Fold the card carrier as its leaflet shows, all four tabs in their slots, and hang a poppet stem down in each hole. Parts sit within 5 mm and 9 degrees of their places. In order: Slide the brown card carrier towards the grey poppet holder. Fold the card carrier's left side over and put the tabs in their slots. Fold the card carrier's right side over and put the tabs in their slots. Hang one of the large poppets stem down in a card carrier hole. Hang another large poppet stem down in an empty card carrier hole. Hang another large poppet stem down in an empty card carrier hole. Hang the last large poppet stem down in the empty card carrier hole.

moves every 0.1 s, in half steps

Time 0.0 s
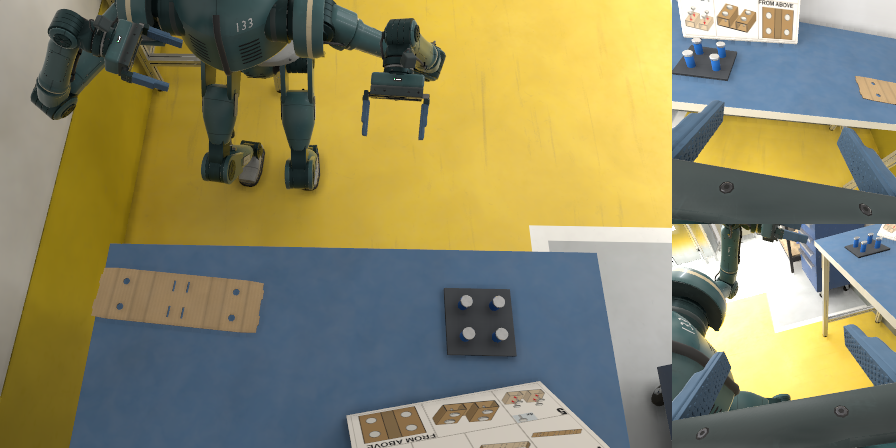C569 R408729433591538487488496401110e316771443 L526741393491542410401504512110e555781476

hold
B500501500
B501504501
B501508501
B502512502
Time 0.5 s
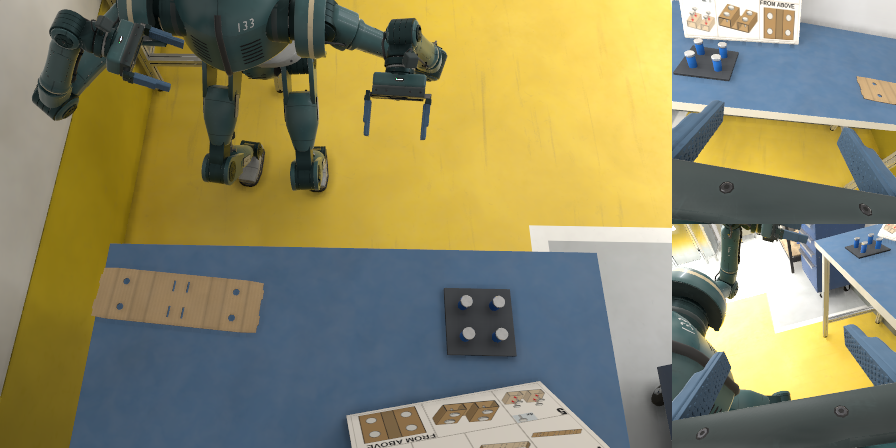C569 R408729433592538487488496401110e318771442 L527741393491542410401504512110e556781475

B502516502
B503521503
B503524503
B504527503
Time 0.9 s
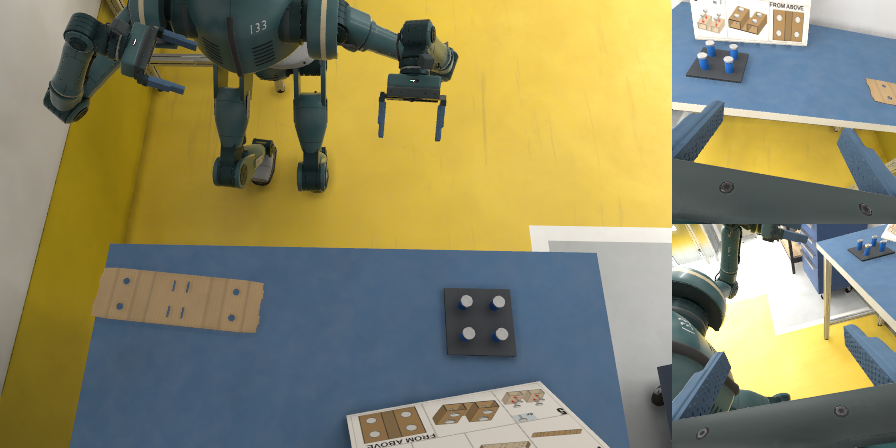C569 R418729431592538488489496401110e326771440 L536741392492542409401504511110e565781475

B504530504
B505533504
B505535505
B505537505
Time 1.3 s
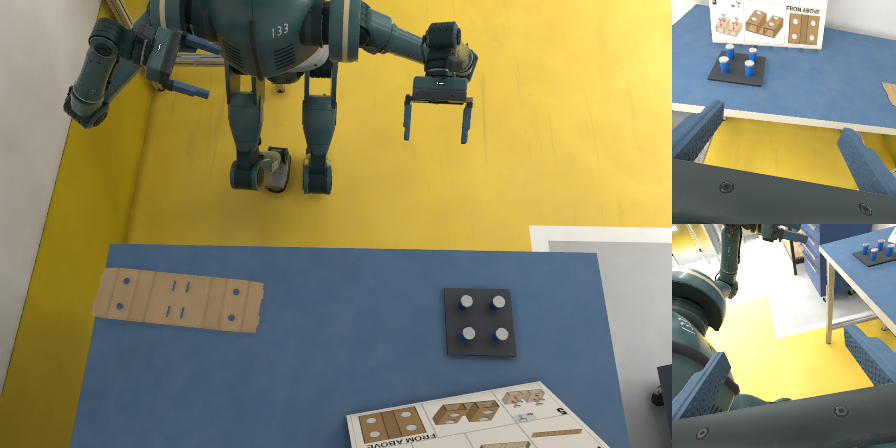C569 R431729428592538489490496401110e340771435 L551741390493542409401504510110e578781473

B505538505
B505540505
B506540505
B506541505
